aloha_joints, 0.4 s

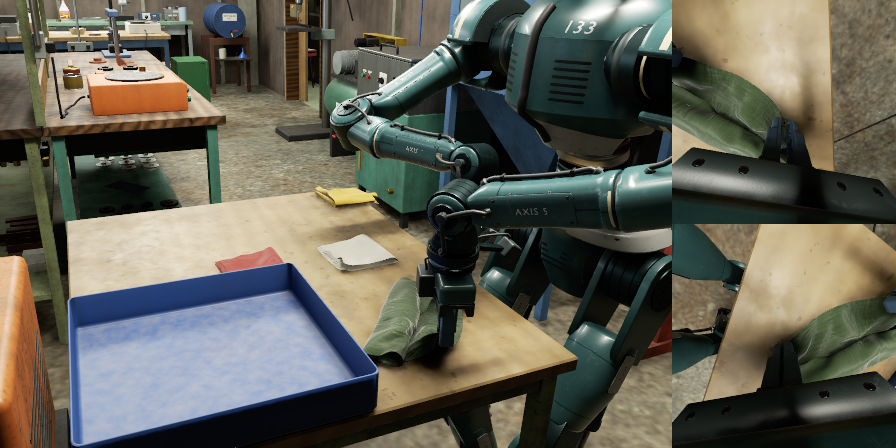R joints 60 14 -97 117 50 -85 -19, 277 36 43, 10 13 -99, 82 55 16, 2. L joints 73 43 -99 105 79 -71 -142, 396 150 43, -9 -10 -99, 44 89 -12, 9. Torso joints 435. Base. Camera 891 757 518, -43 -83 -37, -89 45 2
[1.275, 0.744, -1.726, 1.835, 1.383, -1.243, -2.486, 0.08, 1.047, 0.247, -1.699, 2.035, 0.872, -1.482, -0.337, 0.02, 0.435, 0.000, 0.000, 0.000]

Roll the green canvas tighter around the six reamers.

[1.261, 0.742, -1.663, 1.761, 1.513, -1.265, -2.322, 0.07, 0.978, 0.358, -1.645, 2.149, 0.718, -1.445, -0.094, 0.03, 0.435, 0.000, 0.000, 0.000]
